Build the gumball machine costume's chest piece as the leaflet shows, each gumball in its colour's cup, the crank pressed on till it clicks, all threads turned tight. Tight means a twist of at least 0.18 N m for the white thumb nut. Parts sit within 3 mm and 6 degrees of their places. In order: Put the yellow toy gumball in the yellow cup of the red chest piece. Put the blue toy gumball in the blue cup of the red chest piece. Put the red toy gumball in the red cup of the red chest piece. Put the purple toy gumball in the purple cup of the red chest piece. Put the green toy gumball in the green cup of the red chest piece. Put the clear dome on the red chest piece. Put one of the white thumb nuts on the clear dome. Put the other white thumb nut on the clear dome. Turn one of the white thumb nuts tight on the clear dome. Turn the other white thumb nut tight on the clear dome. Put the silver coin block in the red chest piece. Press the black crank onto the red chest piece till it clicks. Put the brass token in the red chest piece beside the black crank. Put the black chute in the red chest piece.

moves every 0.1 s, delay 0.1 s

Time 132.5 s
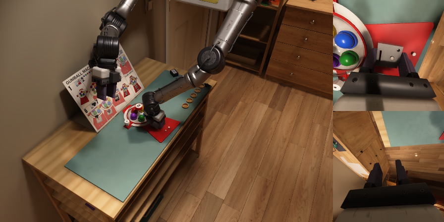C543 R450656432489592461556538573035e446632529 L495741482515597521581500441054e552648482

hold
hold
hold
L500501500500500499510
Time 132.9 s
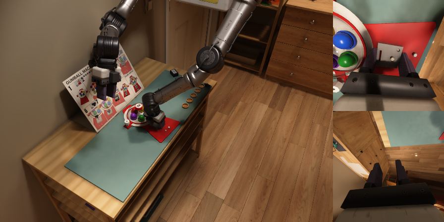C543 R450656432489592461556538573035e446632529 L494742482515597521581500441054e552648483

L500500500500500499508
hold
hold
hold
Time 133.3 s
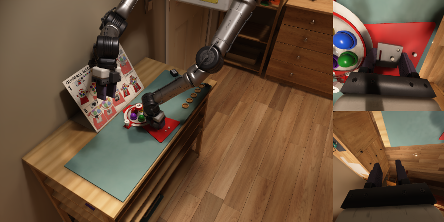C543 R450656432489592461556538573035e446632529 L495742482516596521581500441062e551648483

hold
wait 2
L500495500500500501500
L501489501499500502500
L506485505496499505500
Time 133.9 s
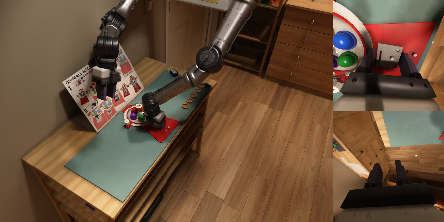C543 R450656433489592461556538573035e446632529 L494740482515597521581500441062e554647481

L511483511494499509500
L519484519492498512500
L526486528489498515500
L530488536489497517500
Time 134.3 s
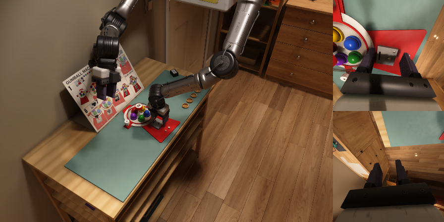C543 R450655432489592461556538573035e446632529 L500734487501599511581505442062e573648470

L534489541490497518500
L537490542492497516468
L539492544495497512500
L539494545498498509500
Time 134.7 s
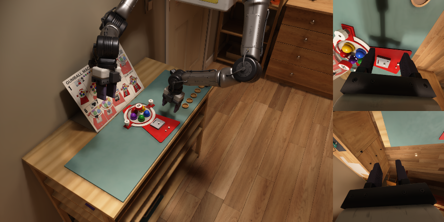C543 R450656432489592461556538573035e446632529 L515729504477597497581517444062e595653472

L539496545501498505500
L541498545502498503500
L541499545503498501500
L542500545504499499500
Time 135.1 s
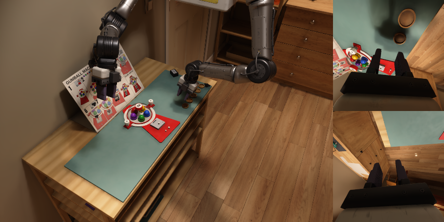C543 R450655432489592461556538573035e446632529 L532727522470595497581524447030e611657480

L541502545503499498500
L541504545501498498500
L541506544498497499500
L540507542495497500500
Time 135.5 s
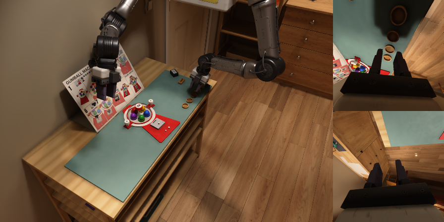C543 R450655432489592461556538573035e446632529 L550728541473596499583523450030e622660491

L539508540493497501500e520506533
L534507536493497501500
R500500500 L525506527494498501500
L516504517496499501500
